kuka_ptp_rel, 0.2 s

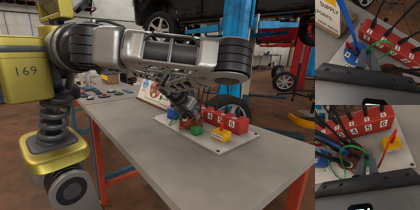R joints 82 54 -108 126 24 -75 99, 467 -211 96, 70 -11 -71, -15 -99 0, 10. L joints 77 2 -94 80 32 -85 95, 558 -36 111, 70 14 -70, 19 -98 0, 10. Torso joints 473. Base. Camera -126 -638 355, 64 72 -28, 75 -67 -1

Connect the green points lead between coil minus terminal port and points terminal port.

R: PTP_REL {A1 0.06, A2 0.03, A3 0.02, A4 0.00, A5 0.09, A6 0.03, A7 -0.06}
R: GRIP(0.0)
L: PTP_REL {A1 -0.35, A2 0.38, A3 -0.08, A4 1.03, A5 0.00, A6 -0.30, A7 0.69}
L: GRIP(0.0)
